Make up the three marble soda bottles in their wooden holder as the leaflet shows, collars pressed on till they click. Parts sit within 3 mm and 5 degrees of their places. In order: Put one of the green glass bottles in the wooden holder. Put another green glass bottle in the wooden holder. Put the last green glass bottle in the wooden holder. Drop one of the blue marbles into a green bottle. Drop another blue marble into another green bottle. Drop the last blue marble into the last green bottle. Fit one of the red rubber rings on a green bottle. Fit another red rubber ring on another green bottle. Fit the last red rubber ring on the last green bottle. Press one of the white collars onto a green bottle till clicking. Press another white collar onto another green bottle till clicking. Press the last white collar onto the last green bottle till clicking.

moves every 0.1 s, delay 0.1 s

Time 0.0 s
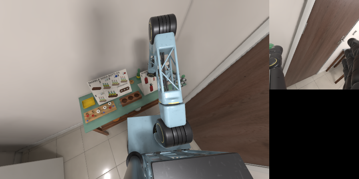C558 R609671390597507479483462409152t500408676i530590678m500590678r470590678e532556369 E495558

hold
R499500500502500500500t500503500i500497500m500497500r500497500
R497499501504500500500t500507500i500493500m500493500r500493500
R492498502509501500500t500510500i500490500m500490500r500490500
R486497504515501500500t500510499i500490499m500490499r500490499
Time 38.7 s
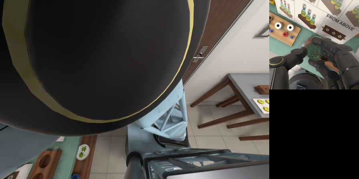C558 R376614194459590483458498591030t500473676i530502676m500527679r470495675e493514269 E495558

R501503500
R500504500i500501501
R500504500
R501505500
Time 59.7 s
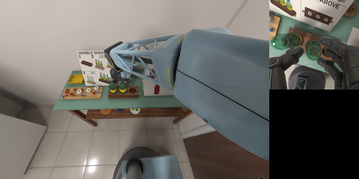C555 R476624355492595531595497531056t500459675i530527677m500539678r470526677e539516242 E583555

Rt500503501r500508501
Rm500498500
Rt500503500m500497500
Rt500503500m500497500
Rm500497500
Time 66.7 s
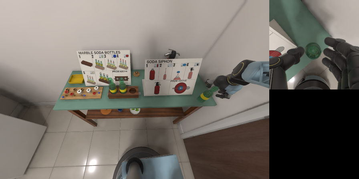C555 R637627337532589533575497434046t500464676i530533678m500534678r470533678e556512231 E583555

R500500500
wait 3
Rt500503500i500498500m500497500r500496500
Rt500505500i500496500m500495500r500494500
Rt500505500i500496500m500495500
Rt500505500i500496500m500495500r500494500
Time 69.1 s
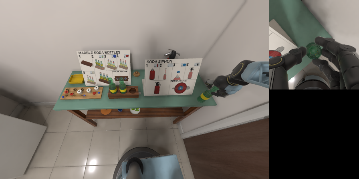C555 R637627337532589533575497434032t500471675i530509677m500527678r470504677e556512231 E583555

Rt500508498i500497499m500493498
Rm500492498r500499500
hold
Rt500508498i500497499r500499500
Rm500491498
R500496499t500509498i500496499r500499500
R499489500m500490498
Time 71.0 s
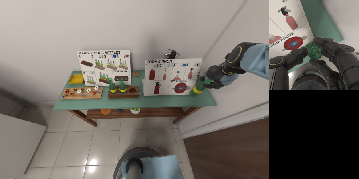C555 R612608340527589538585497447030t500474675i530506677m500528679r470498675e546506217 E583555

R472489501500495501500
R472490501500495501500
R472490502500495500500
R472490502500494500500
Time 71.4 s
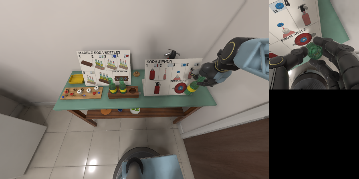C555 R598603341523589540589497455030t500474675i530506677m500527679r470498675e543505211 E583555

R472490502500494501500
R472491502500495501500
R471492503500495500500
R471493503500495500500
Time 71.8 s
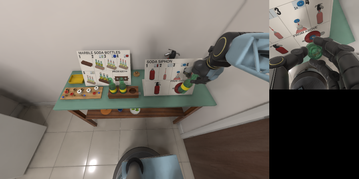C555 R585600342520589542593497462030t500474675i530506677m500527679r470498675e541504207 E583555

R472493502500495500500
R471494502500494500500
R470495503500494501500
R471496503500494501500
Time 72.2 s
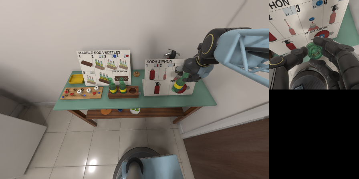C555 R574598343517589543595497469030t500474675i530506677m500527679r470498675e539504205 E583555

R471497503500494500500i500498500m500484495r500499500
R471498503501495500500
R471499503501495501500
R471499503500494501500
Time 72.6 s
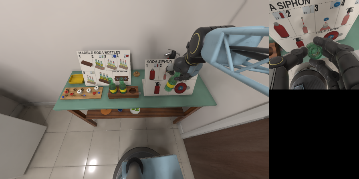C555 R560597345512589545597497478030t500474675i530506678m500527679r470497675e537503204 E583555

R471500503500494500500
R471501503500494500500
R471502503500494500500
R471503503500495500500
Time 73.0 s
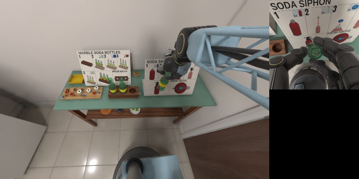C555 R547598347509589545599497487030t500474675i530506678m500527679r470497675e536503205 E583555

R471505503500495501500
R471505504500494501500
R473505504500494500500
R472506504500494500500
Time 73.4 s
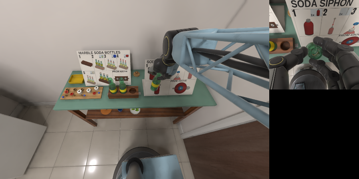C555 R536600348505589546600497494030t500474675i530506678m500527679r470497675e536504206 E583555

R471507503501494500500
R472507504501495501500
R472507503500495501500
R472507504500494500500
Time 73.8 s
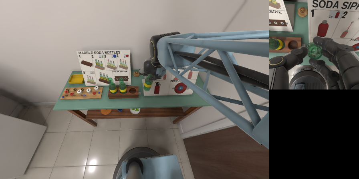C555 R522604350501589546600498503030t500474675i530506678m500527679r470497675e534504210 E583555

R472507504500494500500
R472506504500495500500e504502511
R473507504500495500500e506503512
R473507504500494501500e505503512
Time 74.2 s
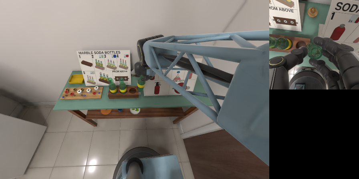C555 R511607352498589546599497510030t500474675i530506678m500527679r470497675e534505214 E583555

R471507503501494501500e503503512
R473506503501494500500e502503512
R477507503500495500500e501504512
R484507502500497501500e501503510
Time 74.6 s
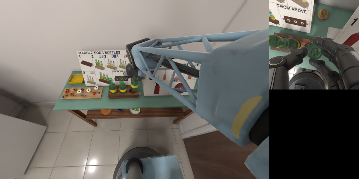C555 R499611354494589546598497519030t500474675i530506678m500527679r470497675e536507219 E583555

R492506501e502502507
R497502500
R499500499
Rm500483494
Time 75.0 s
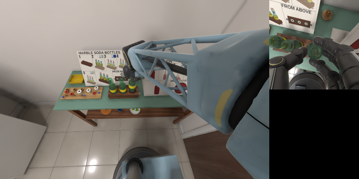C555 R496613355493589546598498520030t500474675i530506678m500527679r470497675e536508222 E583555

hold
R501500499
R500502499
R500504499
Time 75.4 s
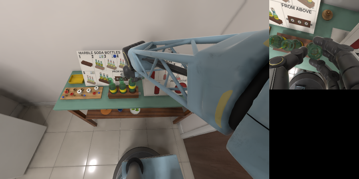C555 R496614355493589546598498520030t500473676i530506678m500527679r470497675e537508222 E583555

R499504499
R500504499
R500504499
R500505499
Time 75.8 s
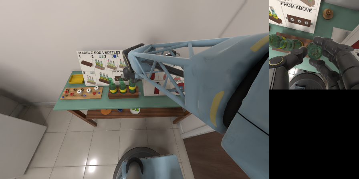C555 R496616354493589546598498520030t500473676i530506678m500527679r470497675e536508223 E583555

R500505499
R500505499
R500505499
R500504499
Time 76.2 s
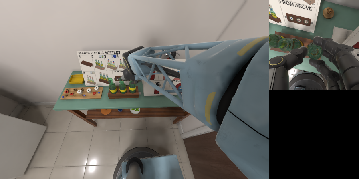C555 R496618354493589546598498520030t500473676i530505678m500527678r470497675e536508224 E583555

R500504500
R501504500
R501505499
R500504499
